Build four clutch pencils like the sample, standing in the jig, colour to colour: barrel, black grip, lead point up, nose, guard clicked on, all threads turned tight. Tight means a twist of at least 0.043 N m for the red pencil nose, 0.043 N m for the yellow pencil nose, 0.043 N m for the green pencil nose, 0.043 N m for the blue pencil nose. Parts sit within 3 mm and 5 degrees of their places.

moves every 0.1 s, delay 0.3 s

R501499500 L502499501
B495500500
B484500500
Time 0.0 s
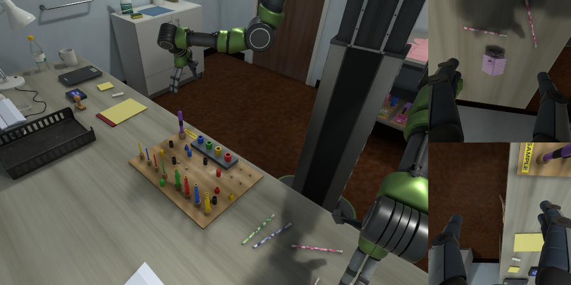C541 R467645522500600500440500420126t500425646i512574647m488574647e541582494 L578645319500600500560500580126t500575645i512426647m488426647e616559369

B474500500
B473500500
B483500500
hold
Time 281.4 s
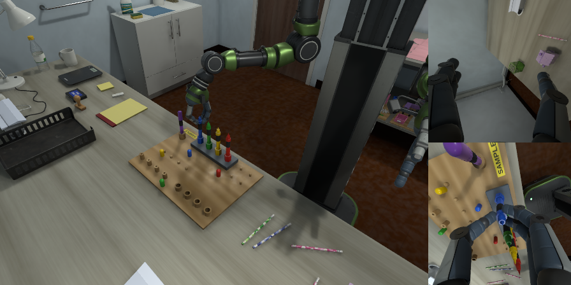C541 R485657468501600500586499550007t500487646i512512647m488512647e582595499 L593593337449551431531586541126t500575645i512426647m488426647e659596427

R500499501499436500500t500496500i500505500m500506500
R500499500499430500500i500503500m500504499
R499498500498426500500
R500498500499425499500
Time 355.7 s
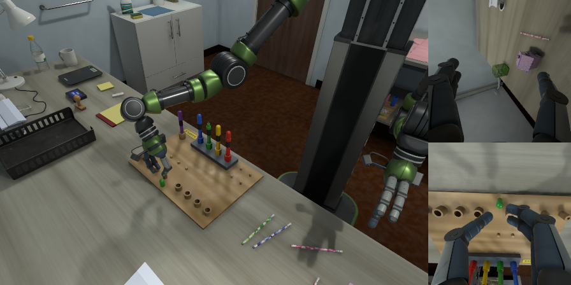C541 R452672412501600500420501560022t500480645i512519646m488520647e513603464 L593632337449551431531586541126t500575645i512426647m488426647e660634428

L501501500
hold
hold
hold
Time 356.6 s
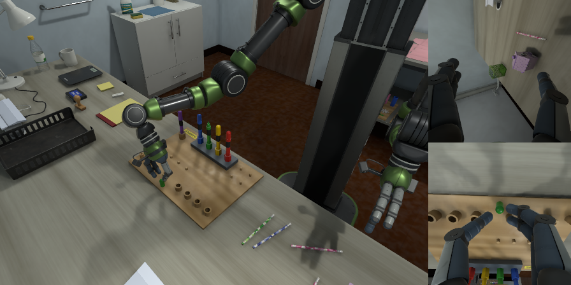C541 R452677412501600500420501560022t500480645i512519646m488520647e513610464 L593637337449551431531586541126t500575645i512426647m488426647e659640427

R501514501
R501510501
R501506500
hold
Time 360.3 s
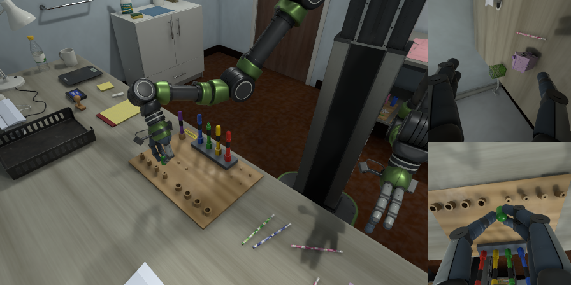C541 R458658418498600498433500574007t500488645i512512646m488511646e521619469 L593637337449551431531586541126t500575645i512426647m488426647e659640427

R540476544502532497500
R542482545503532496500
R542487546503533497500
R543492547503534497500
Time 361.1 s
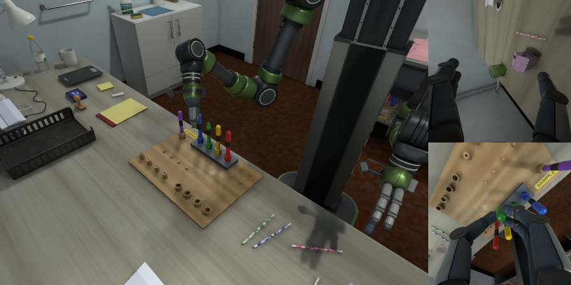C541 R484642447500600501501499600007t500488645i512512646m488511646e547636487 L593637337449551431531586541126t500575645i512426647m488426647e659640427

R511509513501510500500
hold
hold
R501500500
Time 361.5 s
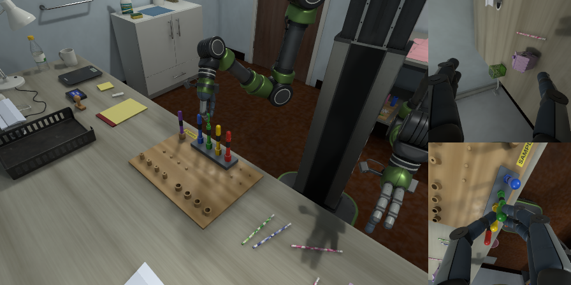C541 R494644458501600501530499595007t500488645i512512646m488511646e564640494 L593637337449551431531586541126t500575645i512426647m488426647e659640427

hold
R502499500501500500500
R502500499504500501500
R502501498507500503500
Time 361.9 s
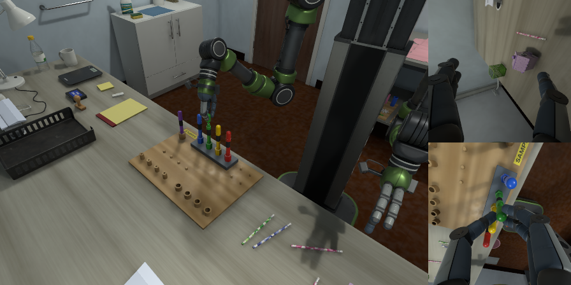C541 R494645459501600502532498595007t500488645i512512646m488511646e566640494 L593637337449551431531586541126t500575645i512426647m488426647e659640427

R502503498
R502504499
R501505500
R501506501
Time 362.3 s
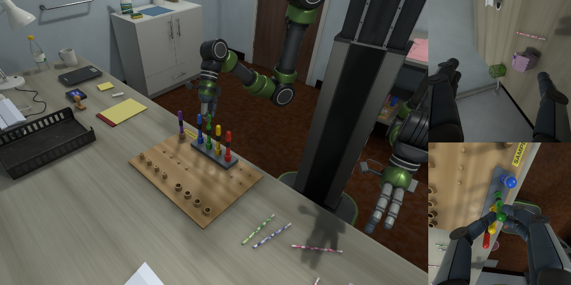C541 R495646458499600507532494594007t500488645i512512646m488511646e566640494 L593637337449551431531586541126t500575645i512426647m488426647e659640427

R501506501
R501506501
R501506501
R501506500
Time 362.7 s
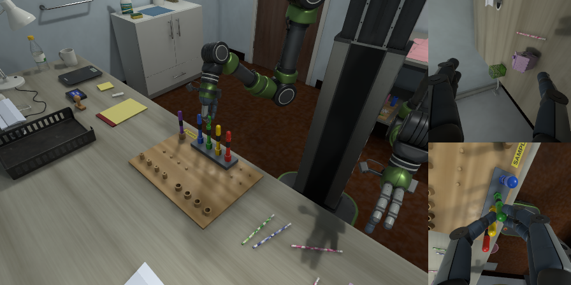C541 R495648458498600508532493594007t500488645i512512646m488511646e567640494 L593637337449551431531586541126t500575645i512426647m488426647e659640427

R501506500
R501505500
R501505501
R501505501
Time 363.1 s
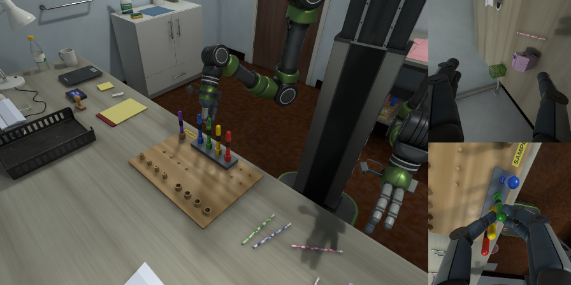C541 R495650458498600508532493594007t500488645i512512646m488511646e569640495 L593637337449551431531586541126t500575645i512426647m488426647e659640427

hold
hold
hold
R500501501500499500500t500504499i500497499m500497499
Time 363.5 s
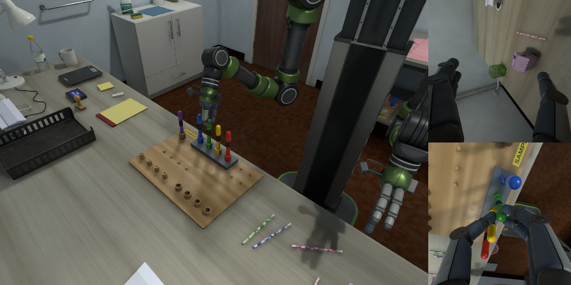C541 R495652458498600508532493594007t500488645i512512646m488511646e570640495 L593637337449551431531586541126t500575645i512426647m488426647e659640427

Rt500501500i500499500m500499500
R500500501t500499500i500501500m500501500
R501498501t500498500i500502500m500502500
R501492501t500496500i500504500m500504500
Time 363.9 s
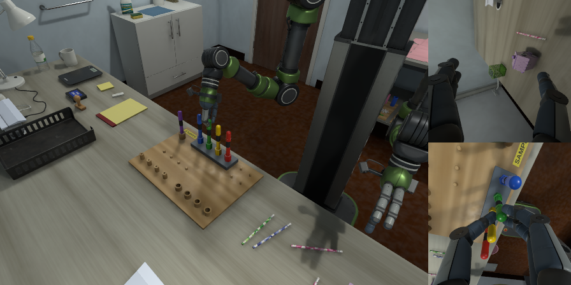C541 R495652458498600508532493595007t500487645i512512646m488511646e570640495 L593637337449551431531586541126t500575645i512426647m488426647e659640427

R501486500t500495500i500505500m500505500
R501482500t500494500i500507500m500508500
R501483501500501500500i500504500m500505500
R503488507498502500500
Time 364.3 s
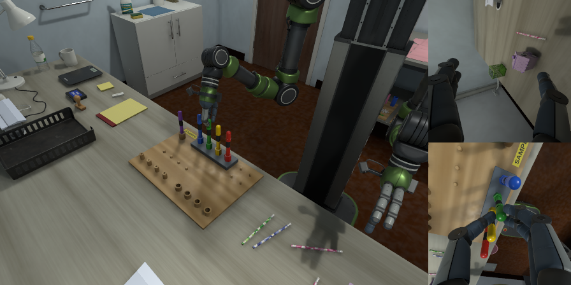C541 R495651458498600508532493595013t500484645i512515646m488514646e570640495 L593637337449551431531586541126t500575645i512426647m488426647e659640427

R504494513496502499500
R506498517494502499500
R506500518493502499500
R505501513495502499500
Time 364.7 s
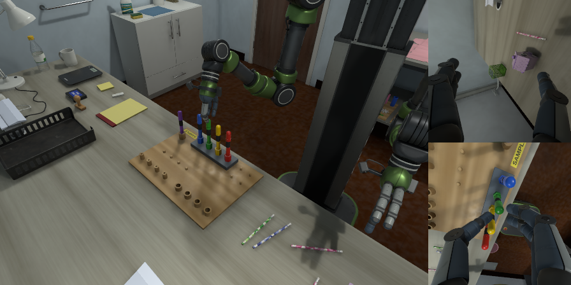C541 R495645459498600507533494594023t500479645i512520646m488520646e567640494 L593637337449551431531586541126t500575645i512426647m488426647e659640427

R503502507
R502504502
R501504501
R501505501
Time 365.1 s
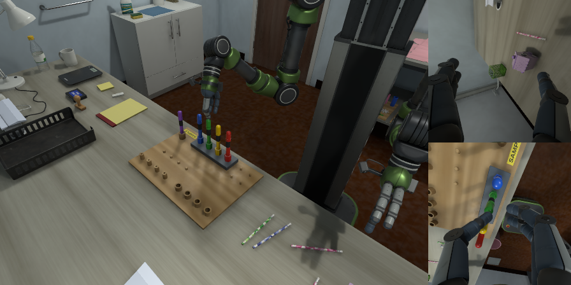C541 R497646464500600500535500594023t500479645i512520646m488520646e571640496 L593637337449551431531586541126t500575645i512426647m488426647e659640427

R501507501t500499500
R501510501
R501513501
R500515502t500496502
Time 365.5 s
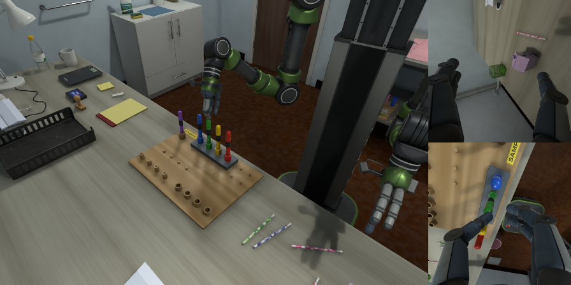C541 R497647464500600500535500594022t500480645i512520646m488520646e572640496 L593637337449551431531586541126t500575645i512426647m488426647e659640427

R501516502t500494503
Rt500492504
R501515502t500490505
Rt500488506
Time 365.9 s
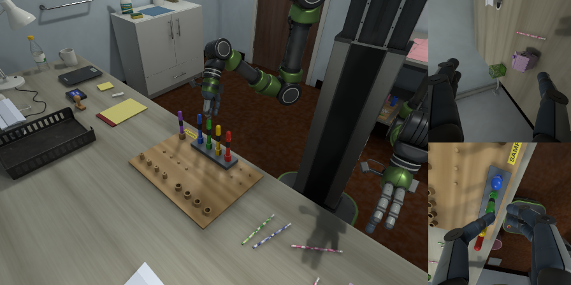C541 R497648464499600499535502594018t500485642i512520646m488520646e573640497 L593637337449551431530586541126t500575645i512426647m488426647e659640427

Rt500487506
Rt500486507
R501515503t500485507
R500509502t500484507
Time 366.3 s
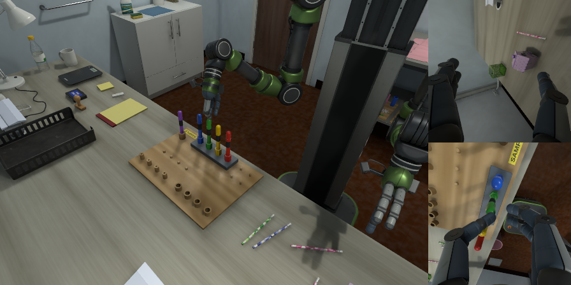C541 R497648464498600498535503594017t500485642i512520646m488520646e574640497 L593637337448551431530586541126t500575645i512426647m488426647e659640427

R500504501t500484506
R499499501t500485505
R500496500
R500496500t500493502
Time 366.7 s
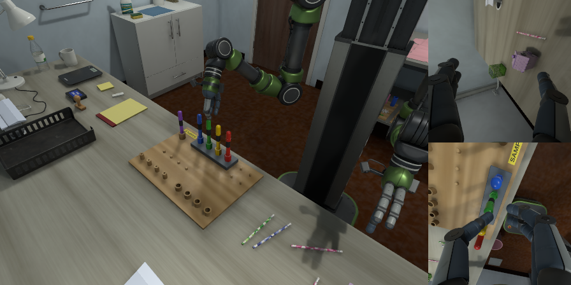C541 R497647464498600498535503594023t500479646i512520646m488520646e573640497 L593637337448551431530586541126t500575645i512426647m488426647e659640427

R501497500t500496500
Rt500507497
Rt500510496
Rt500509497
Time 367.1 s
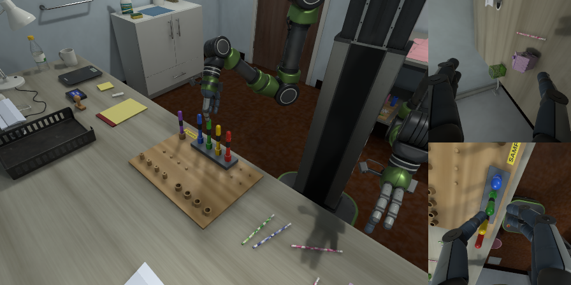C541 R497646464500600499535501594034t500468650i512520646m488520646e571640496 L592637337449551431531586541126t500575645i512426647m488426647e659640426

hold
hold
R500498500i500502500m500502500
R501491500t500491500i500510500m500510500
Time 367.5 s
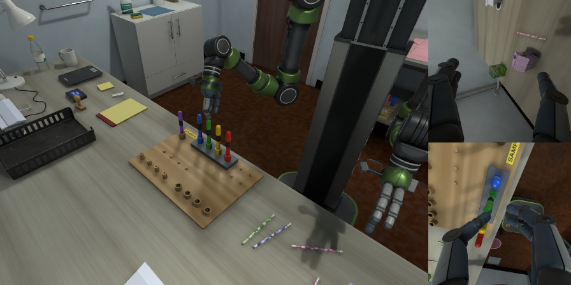C541 R497645464500600500535500594025t500477646i512520646m488520646e571640496 L593637337449551431531586541126t500575645i512426647m488426647e659640426

R500481500i500511500m500511500
R495471499t500492500
R489464496499500501500m500504500
R481460493497501503500
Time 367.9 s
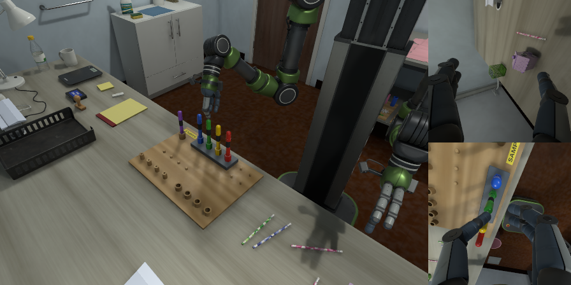C541 R497644464500600500535500594033t500474646i512524646m488524646e570640496 L593637337449551431531586541126t500575645i512426647m488426647e659640426

R477459491495503505500
R480463493494503505500
R487471495495503505500
R495482498
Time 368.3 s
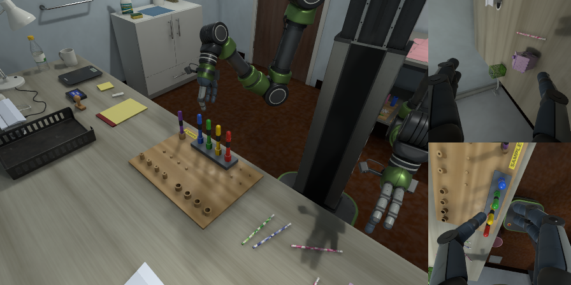C541 R492632462498600498536502593044t500469646i512531646m488530646e560639494 L593637337449551431531586541126t500575645i512426647m488426647e659640427

hold
hold
hold
hold
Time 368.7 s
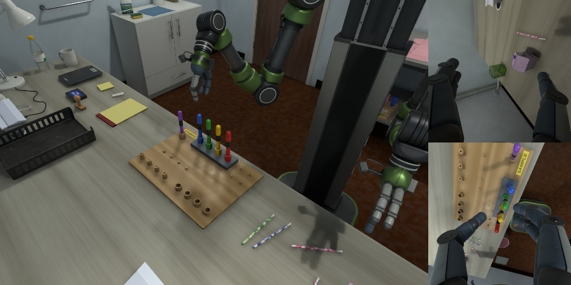C541 R488623461493600493538509592045t500469646i512531646m488530646e550637492 L593637337449551431531586541126t500575645i512426647m488426647e659640427

hold
hold
hold
hold
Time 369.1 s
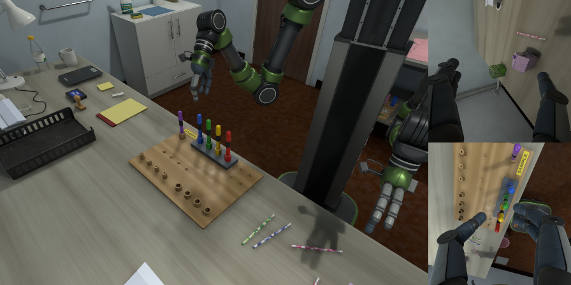C541 R488623460493600493538509592045t500469646i512531646m488530646e550637492 L593637337449551431531586541126t500575645i512426647m488426647e659640427

hold
hold
hold
hold
